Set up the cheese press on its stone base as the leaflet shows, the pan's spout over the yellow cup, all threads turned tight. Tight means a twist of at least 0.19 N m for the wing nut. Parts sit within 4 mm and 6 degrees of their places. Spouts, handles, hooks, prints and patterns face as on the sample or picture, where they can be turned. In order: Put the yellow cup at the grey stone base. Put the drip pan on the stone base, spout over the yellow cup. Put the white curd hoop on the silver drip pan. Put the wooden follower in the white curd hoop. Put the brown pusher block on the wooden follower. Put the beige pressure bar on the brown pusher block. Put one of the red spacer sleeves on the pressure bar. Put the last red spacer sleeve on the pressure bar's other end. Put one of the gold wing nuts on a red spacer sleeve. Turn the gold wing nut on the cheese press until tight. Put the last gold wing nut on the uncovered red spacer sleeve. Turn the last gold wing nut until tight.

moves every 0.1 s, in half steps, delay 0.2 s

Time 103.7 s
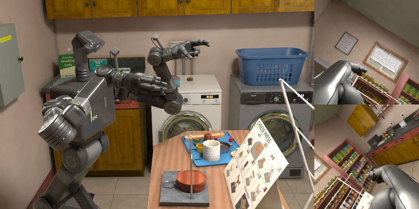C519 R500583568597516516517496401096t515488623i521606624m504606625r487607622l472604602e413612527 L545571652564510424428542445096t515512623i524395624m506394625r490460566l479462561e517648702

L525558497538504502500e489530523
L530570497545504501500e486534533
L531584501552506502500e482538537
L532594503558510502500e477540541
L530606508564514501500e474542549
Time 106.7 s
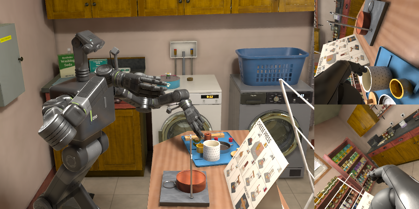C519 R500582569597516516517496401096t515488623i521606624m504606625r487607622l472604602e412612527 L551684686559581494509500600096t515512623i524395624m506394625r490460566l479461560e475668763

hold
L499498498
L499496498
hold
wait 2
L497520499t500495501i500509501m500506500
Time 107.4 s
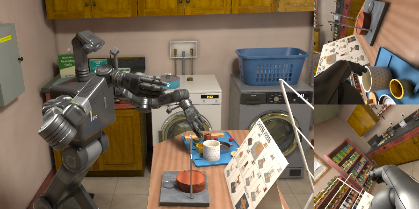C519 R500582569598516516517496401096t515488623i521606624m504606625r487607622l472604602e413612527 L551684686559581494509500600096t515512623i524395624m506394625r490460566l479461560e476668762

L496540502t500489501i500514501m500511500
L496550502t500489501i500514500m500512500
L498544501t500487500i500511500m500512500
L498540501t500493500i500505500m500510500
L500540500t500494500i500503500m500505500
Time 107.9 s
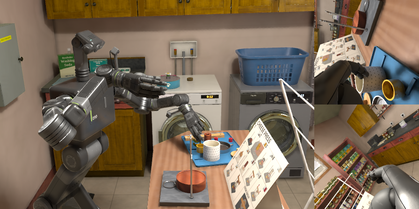C519 R500582569597516516517496401096t515488623i521606624m504606625r487607622l472604602e413612527 L551692686559581494509500600076t515500624i524411625m506407625r490460566l479461560e472671762

L499538498m501500500
L499538498t500489500i500506500m500503500r500500498l500500499
L498540501t500498500i500501500m500502500r500500499
L500536500t500491500i500504500m500506500
L500520500t500503500i500497500m500501500r500500501
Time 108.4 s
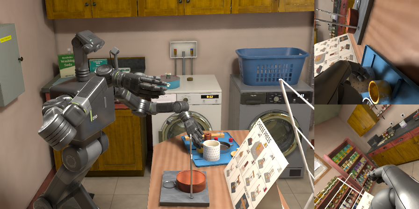C519 R500582569597516516517496401096t515488623i521606624m504606625r487607622l472604602e413612527 L551703686559581494509500600059t515489624i524417625m506414625r490460565l479461559e469674761

L499506498l500500501
Lm500498500
Li500499500
hold
Lt500495500i500505500m500505500
hold
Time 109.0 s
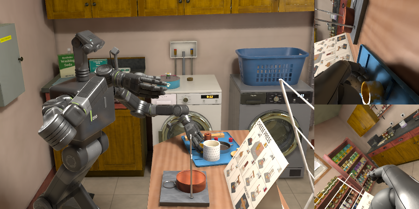C519 R500582569598515516517496401096t515488623i521606624m504606625r487607622l472604602e413612527 L551705686559581494509500600063t515492624i524414625m506414625r490460566l478461560e468675760

Lt500495500i500505500m500505500
Lt500496500i500505500m500505500
Lt500496500i500505500m500505500
Lt500496500i500505500m500505500
Lt500496500i500505500m500505500
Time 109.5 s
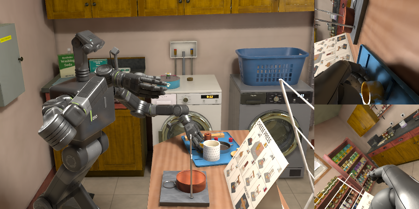C519 R500582569598515516517496401096t515488623i521606624m504606625r487607622l472604602e413612527 L551705686559581494509500600049t515485624i524422625m506422625r490460566l478461560e468675760

Lt500496500i500505500m500505500
Lt500499500i500501500m500501500
Lt500494499i500502500m500502499r500500499l501500499
Lt501487498i499504499m500504498r500500497l501500497
Lt501484497i499506499m500507498
Lt501486498i499507499r500500497l501500497
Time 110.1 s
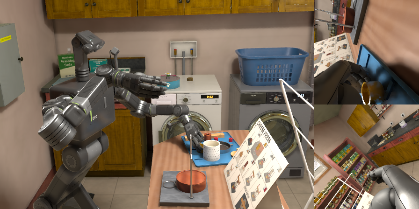C519 R500582569598515516517496401096t515488623i521606624m504606625r487607622l472604602e413612527 L551705686559581494509500600043t515483624i524425626m506425625r490460565l479461559e468675760

Lt501485498i499508499m500508498r500500497l501500497
hold
Lr500500497l500500498
Lr500500497l500500498
L500494500
L500472500502504499500r500499497l500499498
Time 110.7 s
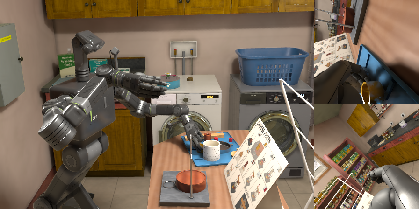C519 R500582569598515516517496401096t515488623i521606624m504606625r487607622l472604602e413612527 L551705686559581494509500600042t515482624i524426625m506425625r490460560l479461554e468675760

L496446495501506497500
L480438472499510498500
L460448446500514500500r500499499l500499499e520498491
L444470422501516502500e520514476
L436486409500516500500e517526466
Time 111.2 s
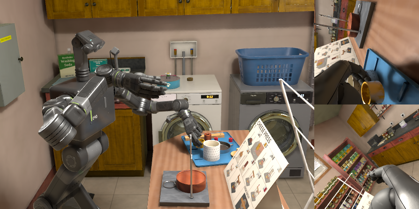C519 R500582569598516516517496401096t515488623i521606624m504606625r487607622l472604602e413612527 L547695681559580491516500599042t515482625i524426626m506425625r490459557l478460552e472672761

L431496402500516500500t500485497r499498499l500499499e516532458
L429498403500518500500e515534451
L431498404498518501500e515536442
L431498402498516501500
L431498402500516500500
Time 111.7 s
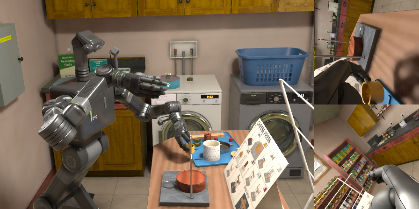C519 R500582569598515516517496401096t515488623i521606624m504606625r487607622l472604602e413611527 L530694658557580483530499595042t515482624i524426626m506425625r490457556l478458551e476680750

L430498405500516500500
L432498406500516500500e510534421
L432498406498516501500e506534413
L431498404498518501500e505530412
L431500404500516500500e504522412
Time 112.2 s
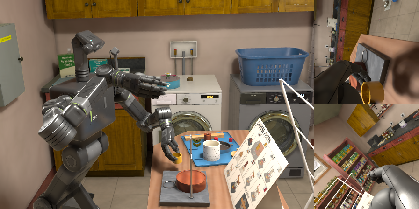C519 R500582568598515516517496401096t515488623i521606624m504606625r487607622l472604602e413612527 L513694633554580475543499590042t515482624i524426626m506425625r490457556l478458551e479689730

L430498405500516500500e502518409
L432498406500516500500e497514409
L438498405498518501500e497510409
L455496406498520501500e513492419
L507498430498520501500e537476447
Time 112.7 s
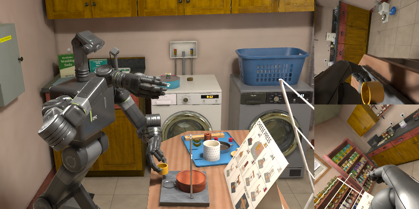C519 R500583568598515516517496401096t515488623i521606624m504606625r487607622l472604602e413612527 L495694608550580468555499583042t515482624i524426626m506425625r490457556l478458551e479693707

L560500459500518500500
L577512484499514503500
L557522495498508501500
L528520503
hold
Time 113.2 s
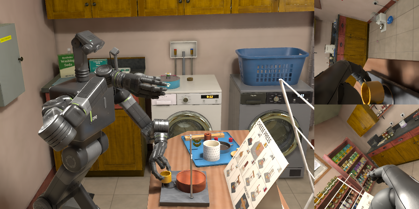C519 R500583568597516516517496401096t515488623i521606624m504606625r487607622l472604602e413612527 L504696597544581461566500575042t515482624i524426626m506425625r490457556l478458551e488688700

hold
hold
Lt502485498
hold
hold
L500498504
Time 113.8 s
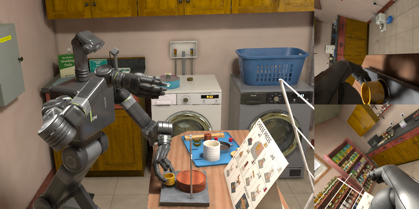C519 R500583568598515516517496401096t515488623i521606624m504606625r487607622l472604602e413612527 L505697597545581461566500575042t515482624i524426626m506425625r490457556l478458551e488688701

L498498505
hold
hold
hold
L501498502501502502500
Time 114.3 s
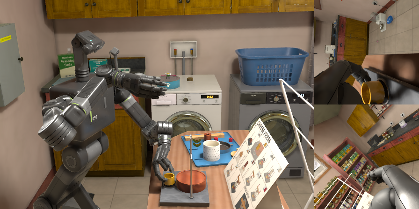C519 R500583568598515516517496401096t515488623i521606624m504606625r487607622l472604602e413612527 L505698597545581461566500575042t516482625i524426626m506426625r490457556l478458551e488688701

hold
L503500501503500503500
L500502500
L500502500502500504500
L500506500501500502500
L501508502
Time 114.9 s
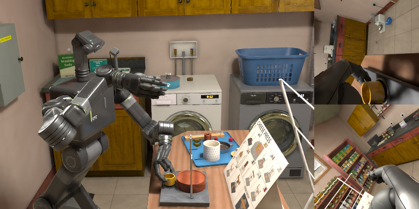C519 R500583568598515516517496401096t515488623i521606624m504606625r487607622l472604602e413612527 L505698597543582462566499575042t516482625i524426626m506426625r490457556l478458551e488687700

L499510503
L499508503
hold
hold
Lt500489498i500506499m500505499
